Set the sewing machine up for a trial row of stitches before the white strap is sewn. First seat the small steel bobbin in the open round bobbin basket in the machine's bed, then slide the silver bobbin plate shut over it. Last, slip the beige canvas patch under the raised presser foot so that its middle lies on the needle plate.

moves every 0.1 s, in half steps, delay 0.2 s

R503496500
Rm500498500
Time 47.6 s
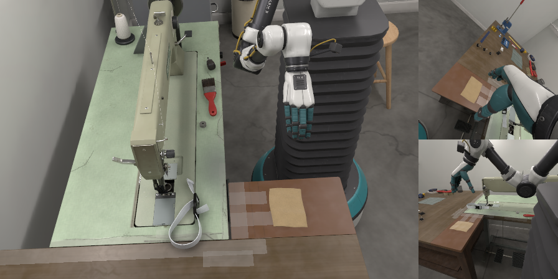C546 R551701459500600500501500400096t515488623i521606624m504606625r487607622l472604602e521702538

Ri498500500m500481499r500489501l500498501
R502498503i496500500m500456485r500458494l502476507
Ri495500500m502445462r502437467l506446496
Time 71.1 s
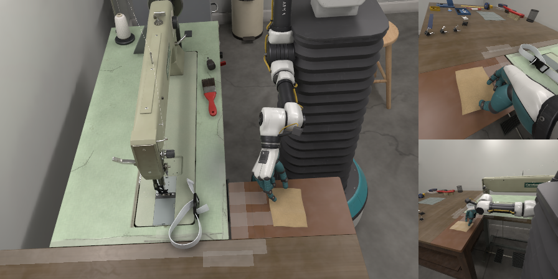C546 R537765446537588469435501424029t515516625i515577626m506544574r490540566l479539560e549715558

hold
Rt499507500i499494500
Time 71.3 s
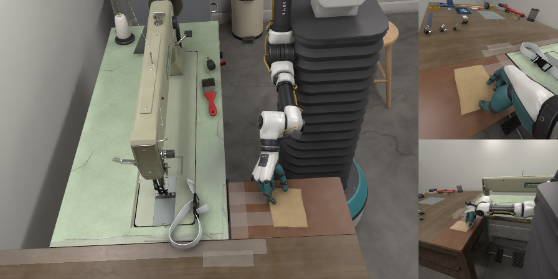C546 R537766445537587468435500424029t516516624i516576626m506544574r490540566l479539560e549715558

hold
hold
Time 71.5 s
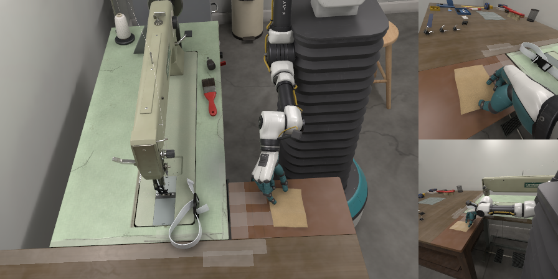C546 R537766445537587468435500424028t516517625i516576626m506544574r490540566l479539560e549715558

Rt499502499
Rt499506499i500492499m500500499r500500499l500500499
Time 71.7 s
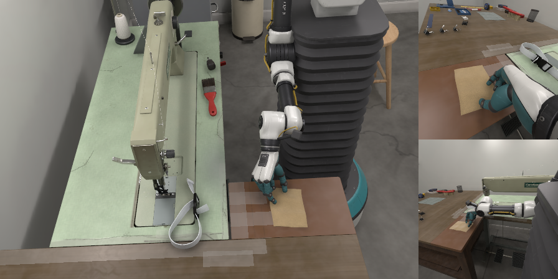C546 R537766445537587468435500424023t516521625i515573626m506544574r490540566l479539560e549715558

Rt499510498i501488497m500500497r500500497l501500497
R504508505t500511498i501488497
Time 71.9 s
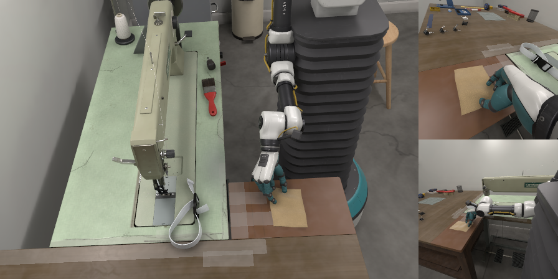C546 R537766445537587468435499424021t516522624i515572626m506544574r490540566l479539559e549715558

R504504505t499509498i501492498m500500497r500500497l501501497
R503500500t498507499m500500497r500500497l501500497
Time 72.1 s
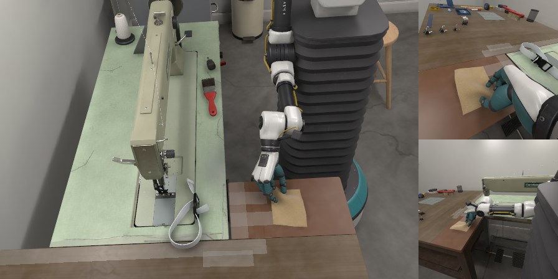C546 R537767445537587468435500424012t518527623i516563624m506544572r490540564l479539557e549715558

R503498500i500497500m500500497l500500498
Rt499504500i500497500m500500497r500500497l500500498
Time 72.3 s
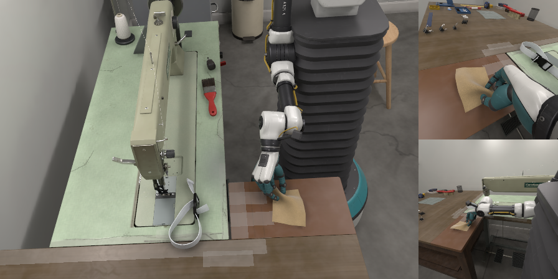C546 R537767445537587469435501424006t517532622i517560623m506544570r491540562l479539556e549715558

Rt499504499i500496499m500500497l500500498
Rt499505499i500496499m500500497r500500497l500501498
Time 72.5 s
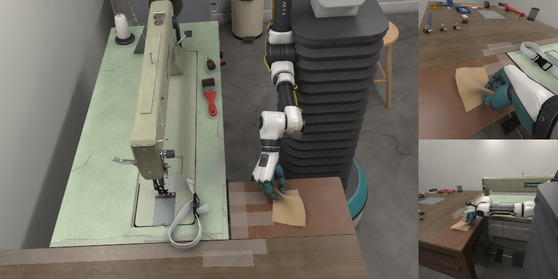C546 R537767445537588469435501424004t517533623i516559623m507544568r491540560l479539554e549715558

Ri500496499m500500497r499501498l500501498
Rt499503500i500497500
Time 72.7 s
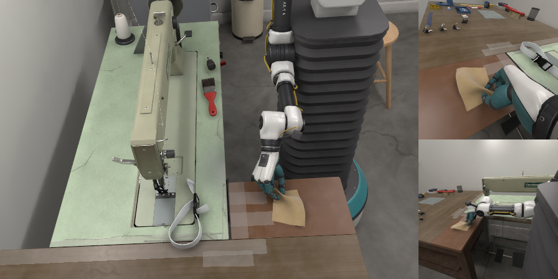C546 R537767446537588469435501424000t517535622i517557623m507544566r491540559l479540553e549715558

Rt499503500m500501498r500501499l500501499
Rt499503500i500498500r500501499
R500490500t499504499i500496499m500501499l500501499
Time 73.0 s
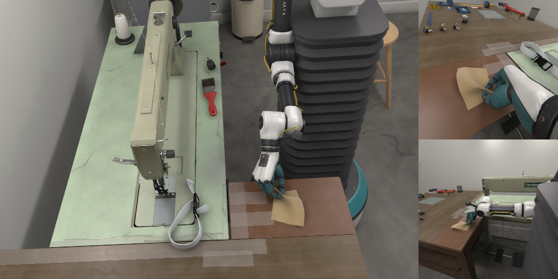C546 R537767446537588469435501424000t516537622i516555623m507544563r490541557l479541552e549715558

R498472501499504498500r500501499
R494452505497508500500t500501500i500499500r500501499
R484440512496510498500t500498501i500502501m500500501r500501500l500500501
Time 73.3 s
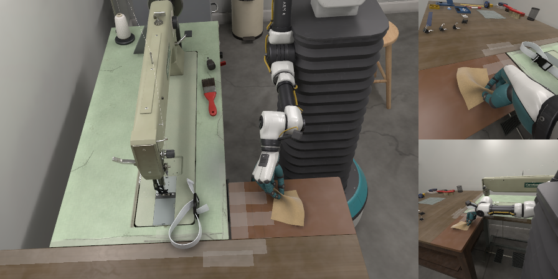C546 R537766446537588469435501424000t516538622i517554623m507545563r490541557l478541551e549715558

R475436519494514499500m500500503r499500502l500499502
R461434527493518498500m500499503
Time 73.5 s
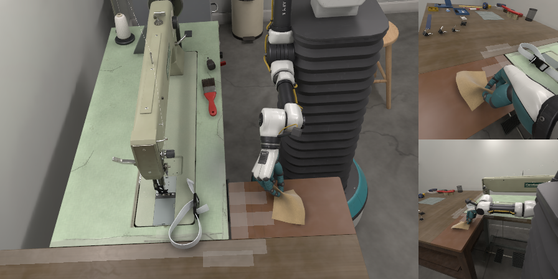C546 R536761446536587467432500426000t516538622i517555623m507545563r490542556l478542551e548716560

R461444527493516498500i500499500m500499503r500500502l501499502
R475466517496510498500t500502500i500498500
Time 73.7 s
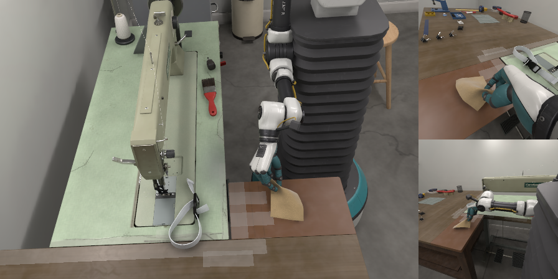C546 R533755448535586463429499430000t516537623i517556624m507545565r490542558l478541552e546716563

R492486506t500501500i500499500
Ri500499500
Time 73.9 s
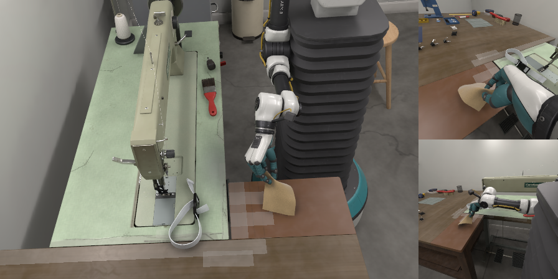C546 R529750450534585460425499434000t516536623i517556624m507544566r490542559l478540553e544716566

Rt500501500i500499500
hold
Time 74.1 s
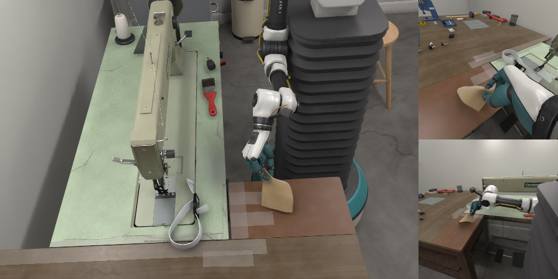C546 R528749451534585459424499435000t516537623i517556624m507544567r490542559l479540554e544716566

Rr500500501
Rt500501500i500498500
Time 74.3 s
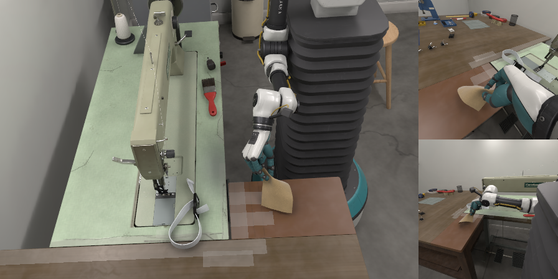C546 R529749451534585459424499434000t516538623i517555624m507544567r490542559l479540554e544716566

R485494516500504503500
R458486547496512505500t500502500
R436482574495520506500i500498499
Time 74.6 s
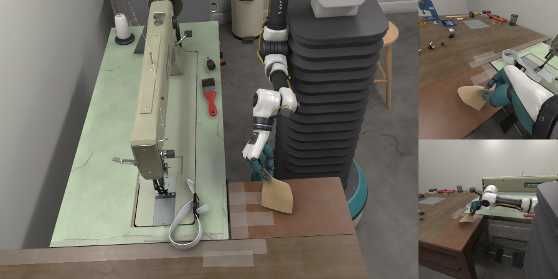C546 R528749451533585459424498435000t516538624i516554625m507544567r490542560l479540554e543716567

R426478584494522505500
R426480584494522505500t500503499i501497499
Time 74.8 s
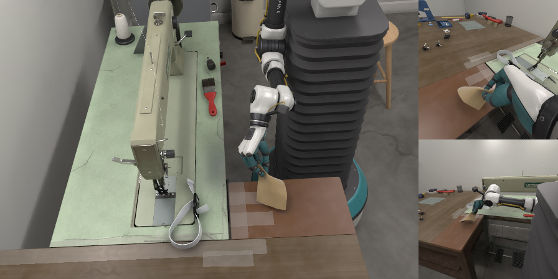C546 R521748458529585456420496440000t516538624i516554625m507544567r490542560l479540554e539716574

R426482584492522506500t500504499i501496499r500500499
R427488583493522508500t500505498i501495498m500501499l500501499
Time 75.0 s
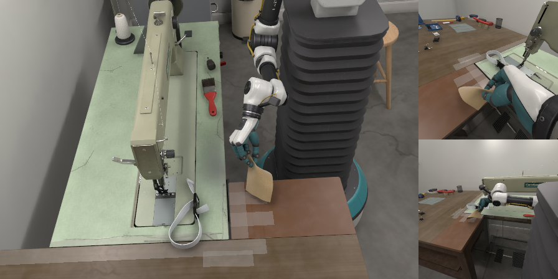C546 R513746466524584452416493446000t516538624i516554624m507544567r490542560l479540554e532714583

R426492581493522508500t500506498i501494498m500501498r500501498
R423496581493522508500t500507498i501493498m500501497r500501498l500501498
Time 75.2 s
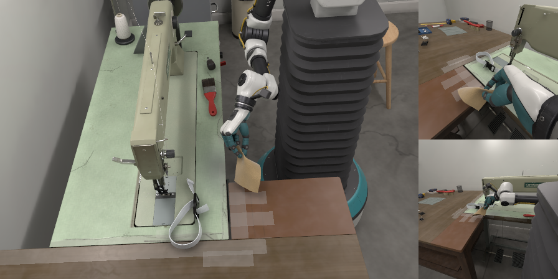C546 R506744474519583448412490453000t516539624i517554625m507544566r490542559l479541554e524711591

R421498578490522507500t500508497i501492497r499501498
R418500570490522507500r499500498
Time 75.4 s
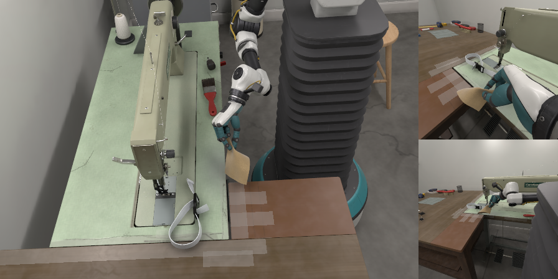C546 R498744482512583445409487460000t516539624i517554625m507545565r490543558l478541553e515705599

R409504559493524508500t500509497i501492497m500500499l500500499
R402508547495524506500
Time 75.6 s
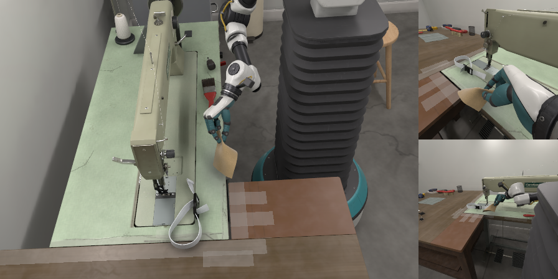C546 R489744489507581442407483467000t516538624i517553624m507545564r490543557l478541552e507697605

R398512535496522508500t500507498i501494498r500501499
R408528527498522507500t500504499i500497499
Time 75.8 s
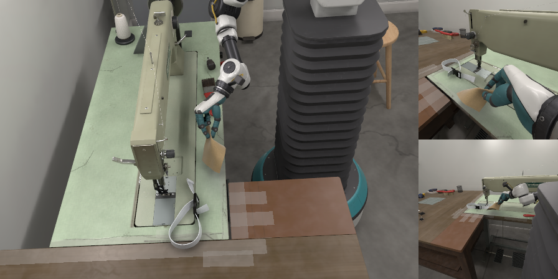C546 R480745494500580440405481474000t515539624i516554624m507545563r490542556l478541551e499690606

R429548522498520504500t500503499i500498499m500499502r500500501l501500501
R451564518498518504500i500497499r500499502l501499502
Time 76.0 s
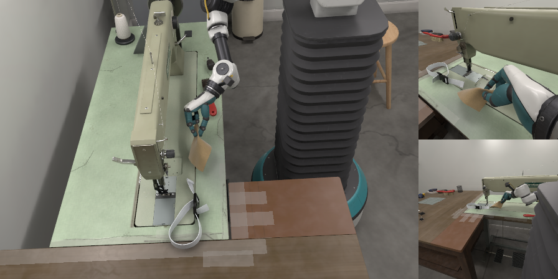C546 R470747497494579439404478481000t515538624i516554625m507545563r490543556l478541551e494686605

R461572512499516506500m500499502r500499502
R462566499499516506500m500500502r500499502l500499502
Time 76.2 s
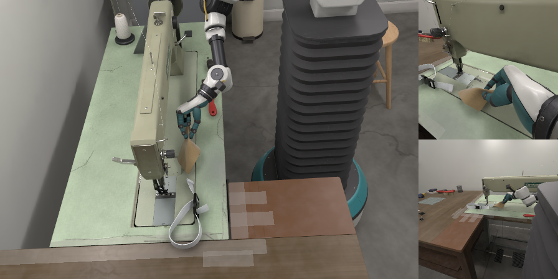C546 R464753499490579439403477487000t515538624i516554625m507544565r490543557l478541552e497690604

R456554485501514504500
R449534469501510502500
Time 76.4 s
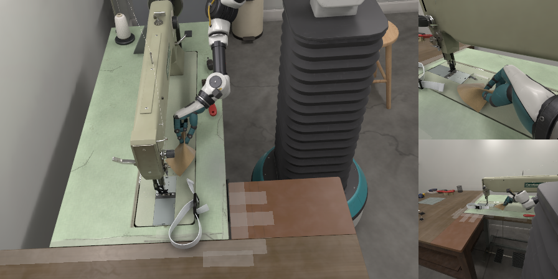C546 R460761500485578440403475492000t515538624i516554625m507544566r490542558l478540553e502695601

R446516458502508496500t500504499i501496499
R455502461501506494500t500506498i501495498m500500499r500501499l501501499
